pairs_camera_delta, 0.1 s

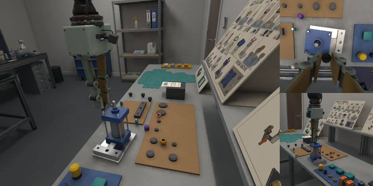R -134 24 551, 6 91 42, -37 41 -84, 24. Camera 1248, -5 -91 -42

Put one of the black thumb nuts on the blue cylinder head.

position x=+0 y=+5 z=+2 rotation rx=+0.0 ry=+0.0 rz=+0.1 grip=-9
